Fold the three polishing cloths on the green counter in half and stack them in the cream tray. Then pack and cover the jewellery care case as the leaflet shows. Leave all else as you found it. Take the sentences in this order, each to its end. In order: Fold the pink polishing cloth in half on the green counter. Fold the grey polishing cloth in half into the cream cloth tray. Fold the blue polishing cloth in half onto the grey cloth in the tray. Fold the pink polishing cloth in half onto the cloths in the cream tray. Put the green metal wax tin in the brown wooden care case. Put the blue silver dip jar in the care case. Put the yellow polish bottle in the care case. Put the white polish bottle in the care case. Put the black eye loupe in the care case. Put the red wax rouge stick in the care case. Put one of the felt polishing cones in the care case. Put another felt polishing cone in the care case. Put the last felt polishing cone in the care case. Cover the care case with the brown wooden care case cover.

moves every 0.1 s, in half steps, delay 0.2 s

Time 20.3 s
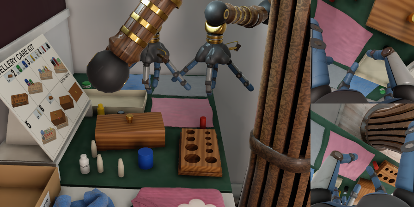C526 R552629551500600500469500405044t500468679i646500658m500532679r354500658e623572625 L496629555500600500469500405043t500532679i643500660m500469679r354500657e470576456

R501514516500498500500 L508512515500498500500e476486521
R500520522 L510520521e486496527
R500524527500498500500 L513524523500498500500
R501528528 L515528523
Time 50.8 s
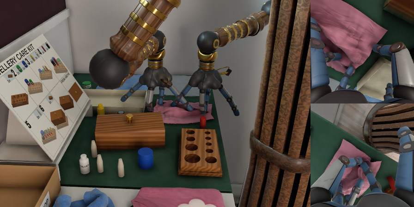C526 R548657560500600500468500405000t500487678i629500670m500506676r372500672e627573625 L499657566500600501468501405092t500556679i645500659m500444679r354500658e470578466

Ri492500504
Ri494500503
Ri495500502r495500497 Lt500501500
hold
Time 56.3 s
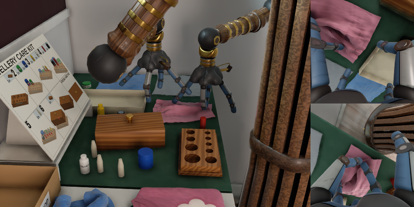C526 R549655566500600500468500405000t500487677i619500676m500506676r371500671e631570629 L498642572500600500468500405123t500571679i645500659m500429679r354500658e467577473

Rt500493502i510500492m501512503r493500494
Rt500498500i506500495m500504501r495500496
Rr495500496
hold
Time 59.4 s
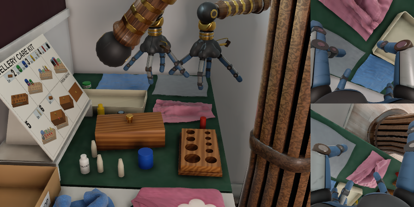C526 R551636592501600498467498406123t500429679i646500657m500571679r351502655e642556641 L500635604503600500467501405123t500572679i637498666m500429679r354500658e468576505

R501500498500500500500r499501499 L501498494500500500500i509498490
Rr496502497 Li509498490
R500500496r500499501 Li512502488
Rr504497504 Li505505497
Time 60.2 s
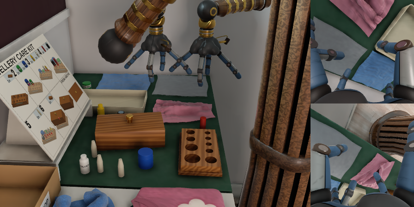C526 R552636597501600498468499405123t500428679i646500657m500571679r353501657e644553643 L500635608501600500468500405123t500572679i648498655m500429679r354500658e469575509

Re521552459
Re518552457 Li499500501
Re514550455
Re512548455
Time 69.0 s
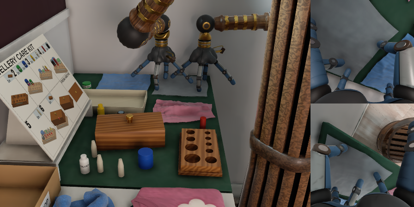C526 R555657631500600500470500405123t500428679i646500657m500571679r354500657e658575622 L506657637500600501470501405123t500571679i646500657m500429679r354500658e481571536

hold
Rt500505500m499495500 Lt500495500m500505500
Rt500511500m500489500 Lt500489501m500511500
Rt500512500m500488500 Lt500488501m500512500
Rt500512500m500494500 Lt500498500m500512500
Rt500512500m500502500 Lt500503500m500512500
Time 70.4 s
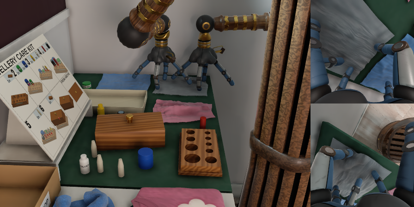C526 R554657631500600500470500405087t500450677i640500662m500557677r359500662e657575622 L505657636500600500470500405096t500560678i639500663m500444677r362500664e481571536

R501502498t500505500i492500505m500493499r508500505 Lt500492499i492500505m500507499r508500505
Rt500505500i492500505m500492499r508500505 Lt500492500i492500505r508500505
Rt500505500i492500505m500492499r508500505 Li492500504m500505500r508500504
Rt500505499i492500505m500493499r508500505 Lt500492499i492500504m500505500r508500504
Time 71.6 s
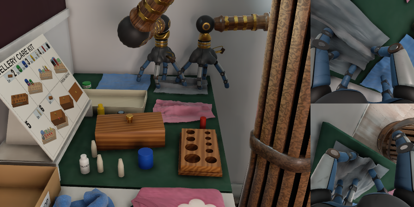C526 R554657631500600501470501405062t500462677i620500675m500544677r378500674e657575622 L505657636499600499470498405069t500548678i616500677m500459676r384500677e481571537

Ri510500494m500503502r491500494
Ri508500495r492500495 Lt500495500
Ri505500496r494500496 Lt500496500i502500499m500499501r498500499
Ri503500497r496500497 Lt500497500i505500497m500498501r494500498
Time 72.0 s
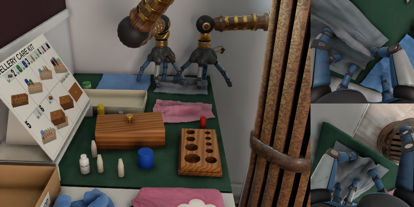C526 R554657631500600501470501405062t500462677i634500667m500544677r367500667e658575622 L505657636499600499470499405063t500545677i616500677m500462676r385500677e481571537

Rt500498501i503500498 Lt500498500i508500496m500497501r492500497
Rt500495502i504500497m500505502r497500497 Lt500501500i513500493m500495501r488500494
Rt500489502i505500496m500508502r495500496 Lt500505501i517500490m500490502r484500490
Rt500485502i505500496m500509502r494500495 Lt500508501i516500489m500488502r480500486
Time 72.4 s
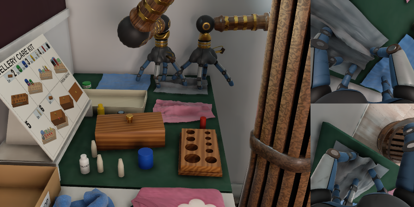C526 R554657631500600500470500405062t500462677i640500662m500543677r360500663e658575622 L505657636499600499470499405064t500544678i620500675m500461677r379500675e481571537

Rt500485502m500510502 Lt500508501i515500489m500487502
Rt500486501m500511502 Lt500509501i511500491m500488502r489500491
Rt500488501m501511502 Lt500509502m500488502
Rt500490501m501512502 Lt500508502i504500497m500489502
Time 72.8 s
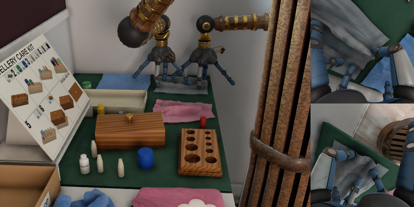C526 R554657631500600500470500405070t500455678i645500658m500545677r355500659e658575622 L505657637500600499470499405072t500547678i636500665m500455677r361500664e481571537

Rt500493501m501512502 Lt500508502m500489502r499500499
Rm501512502 L500504496t500508502
R500502496t500496501m500505502 Lt500508502
Rt500503500i498500502m500496500r503500502 Lt500508502m500493502
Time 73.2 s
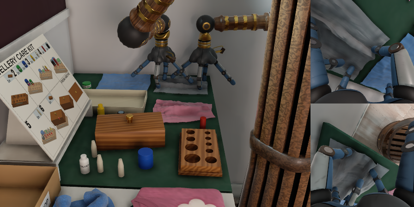C526 R555657631500600501470500405085t500445678i646500657m500549677r354500658e658575622 L506657637500600500470500405082t500550678i647500657m500448678r354500658e481571536

Rt500507499i494500505m500490499r508500506 Lt500500501i499500501m500501500r501500501
Rt500508498i491500508m500490498 Lt500495499i496500503m500508499r505500504
Ri492500507m500491498r508500506 Lt500493499i491500507m500511498r507500506
Rt500504500i493500505r507500505 Lt500493498i492500507r507500506
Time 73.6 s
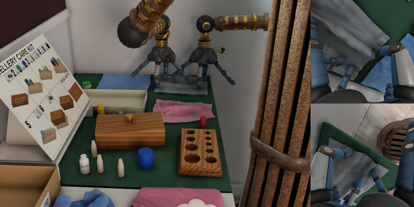C526 R554657631500600500470500405086t500444679i645500658m500550678r356500659e658575622 L506657637500600500470500405087t500552679i646500657m500446679r354500658e481571536

Rt500501500i497500502m500500501r504500503 Lt500496499i496500503m500506499r503500503
Rt500497501i505500496m500508502r496500497 Lt500502500i503500498m500495501r498500498
Rt500493501i508500494m500515502r491500494 Lt500508501i505500495m500488502r494500495
Rt500492501i515500488m500516502r491500494 Lt500509501i510500491m500487502
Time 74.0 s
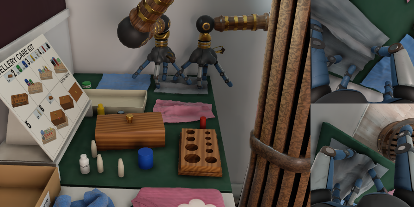C526 R555657631500600501470501405071t500450677i632500669m500541676r366500666e658575622 L505657636500600499470499405074t500549678i639500664m500455677r361500663e481571536

Rt500492501i509500492m500516502r493500494 Lt500509502i505500496m500487502r495500496
Rt500493501i505500496m500515502 Lt500508502i503500497m500488502r496500497
Ri504500496m500514502 Lt500508502i505500496m500489502
Rt500495501i503500497m500513502r495500496 Lt500508501m500491501
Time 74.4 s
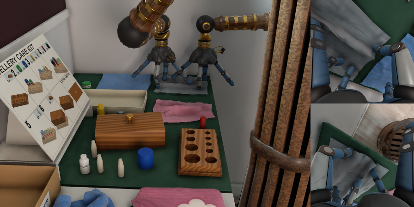C526 R555657631500600501470501405087t500444678i643500660m500551677r356500659e658575622 L506657637500600500470500405086t500554678i641500662m500447678r356500659e481571536

Rt500496501r495500496 L500504496t500508501m500492501
Rt500499501m500503502 Lt500508501
R499502497t500504500i497500503m500494500r499500499
Rt500507499i493500506m500489499r506500505 Lt500502500m500499500
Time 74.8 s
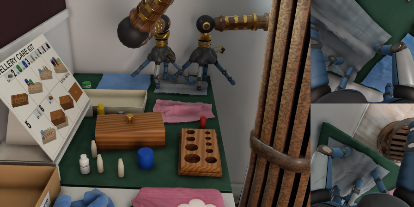C526 R555657631500600500470500405096t500441678i646500658m500557678r358500661e658575622 L506657637500600500470500405095t500557679i645500658m500442679r355500659e481571536

Rt500508498m500489498r508500506 Lt500496499i497500503m500506499r501500501
Ri492500506m500492499r508500506 Lt500492499i493500506m500511498r506500505
Rt500503500i492500506r508500506 Lm500511498r510500508
R501500498i495500504m500499501r504500503 Lt500494499m500507499r508500506
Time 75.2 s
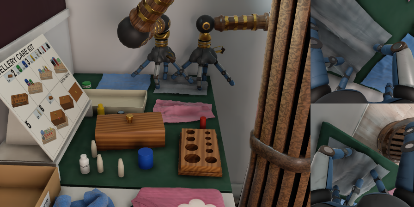C526 R554657631500600500470500405086t500446678i641500662m500551678r360500662e658575622 L506657637500600500470500405097t500558678i646500658m500441678r355500659e481571536

Rt500496501i502500499m500505501r498500499 Lt500499500i501500499m500497501r501500500
Rt500491501i509500493m500511501r490500493 Lt500506501i505500496m500489502r493500494
Rt500489501i510500492m500514501r489500491 Lt500508501i506500494m500487502r490500492
Rt500490501i506500495m500514502 Lt500508501m500488502
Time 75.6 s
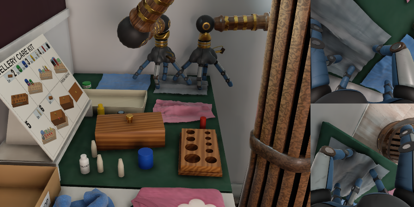C526 R554657631500600500470500405081t500448678i634500667m500549677r366500667e658575622 L505657636500600499470499405084t500555678i639500663m500451677r364500666e481571536

Rt500492501i505500496m500513502 Lt500508501m500490501
Rt500494501m500512502r496500496 Lt500508501i505500496m500490501
Rt500495500m500512501 L500502496i505500496m500491501
Ri502500498m500512501r495500496 Lt500507501m500493501
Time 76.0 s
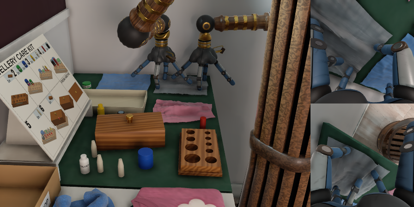C526 R555657631500600500470500405098t500439679i644500660m500557678r357500661e658575622 L506657637500600500470500405098t500559678i642500661m500442678r354500658e481571536

Rm500511501r497500497
Rm500506501
Rt500504500i501500499m500496500r501500501 Lt500503500m500497500
Rt500508499i497500502m500489499r508500506 Lt500497500i499500501m500505500r502500502
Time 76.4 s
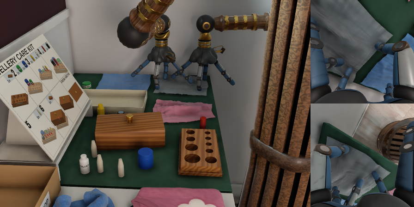C526 R555657631500600500470500405109t500434679i644500660m500562678r355500658e658575622 L506657637500600500470500405107t500564679i645500658m500436679r354500658e481571536

Rt500509499i493500506m500488499r508500506 Lt500493499i495500504m500510499r506500505
Rt500507499i491500507m500489499r508500506 Lt500492499i492500507m500512498r507500506
R500500500t500504500i494500505r508500506 Lt500492499i492500506r508500506
Ri497500502r508500505 Li492500506m500504500r508500506
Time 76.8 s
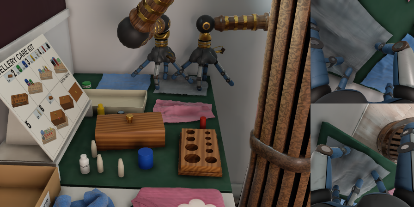C526 R554657631500600500470500405097t500440678i638500664m500557678r361500663e658575622 L506657636500600500470500405104t500563679i644500659m500439679r356500659e481571536

Rm500498500r507500504 Li494500505
Rt500498501i505500496m500502501r499500500 Lt500499500i500500501m500496501r501500501
Rt500492501i506500496m500510502r490500494 Lt500505501i507500495m500490501r493500495
Rt500489501i514500489m500515502r485500489 Lt500510501i508500493m500485501r489500491
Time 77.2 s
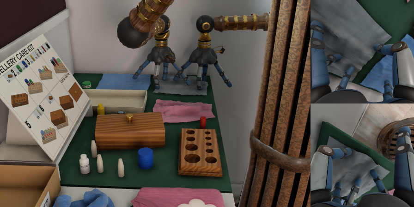C526 R554657631500600500470500405089t500444678i631500669m500552677r369500669e658575622 L505657636500600499470499405091t500558678i635500666m500447677r364500666e481571536

Ri510500492m500516501r489500491 Lt500510501i509500492m500486501r491500492
Rm500516501 Lt500510501i508500493m500488501
Ri505500495m500515501r495500496 Lt500508501i508500492m500491501r495500496
Rm500513501 Lt500508500i505500496m500491500r497500497
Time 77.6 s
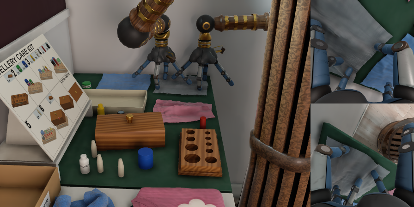C526 R555657632500600500470500405102t500435679i639500664m500557678r359500662e658575622 L506657637500600500470500405103t500562678i639500664m500439678r358500661e481571536

Rm500512501r498500498 Li504500497m500492500
Rm500511501r499500499 Lr495500496
Li501500499m500493501r497500497
Lt500502500m500498501r495500495
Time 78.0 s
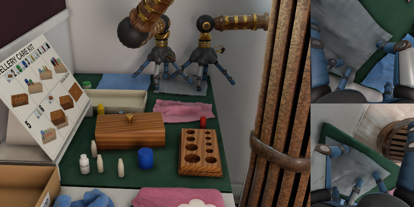C526 R555657632500600500470500405114t500433679i645500658m500567678r354500658e658575622 L506657637500600500470500405116t500569679i645500659m500433678r359500662e481571536

Lt500496500i499500501m500505500r498500498
Lt500491499i495500504m500511499r501500501
Li491500507m500511499r505500504
Rm501506501 Lt500492499i491500507m500509499r507500505
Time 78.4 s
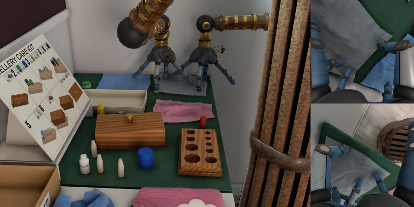C526 R555657632500600500470500405117t500433679i646500657m500570679r354500658e658575622 L506657637500600500470500405118t500570678i645500659m500433679r359500662e481571536

Lt500494500i492500506m500505500r507500505
Rt500498500m501507501 Li492500505
Rt500494500m501511500 Lt500498501i496500502m500500501r500500501
Lt500504501i505500496m500493501r494500495
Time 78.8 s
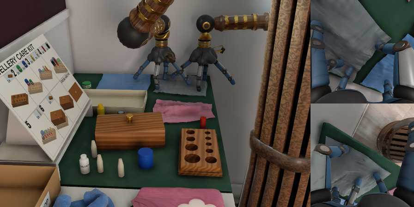C526 R555657632500600500470500405117t500433679i646500657m500570679r354500658e658575622 L506657636500600500470500405102t500564678i636500666m500442678r365500667e481571536

Rt500495500m500511500 Lt500509501i514500490m500486501r490500492
Rt500498500m500509500 Lt500510501i514500489m500484501r493500494
Lt500511500m500485500
Rm500507500 Lt500509500i503500497m500488500r495500495
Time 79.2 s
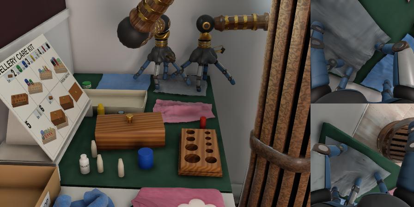C526 R555657632500600500470500405127t500428679i646500657m500574679r354500658e658575622 L506657637500600500470500405105t500564679i637500665m500439678r365500667e481571536

Rt500501500m500502501 Lt500508500i505500496m500490500
Rt500505499i497500503m500494500r503500503 Li505500496m500490500
R500504496t500508499i494500505m500488499r507500506 Li504500496r494500495
Rt500508499i492500506m500487499r507500506 L501500498i501500499
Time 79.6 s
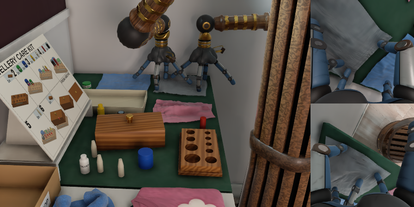C526 R555657632500600500470500405128t500427679i646500657m500575679r354500658e658575622 L506657636500600500470500405124t500573679i642500661m500429678r362500665e481571536

R501502498i492500506m500490500r508500506 Lt500502500i501500499m499492501
Rt500504500i492500506r508500506 Li503500497r495500496
Rr507500505 Lt500498500i501500499m500503501r495500496
Ri495500504r505500503 Lt500493500i498500501m500511500r499500499
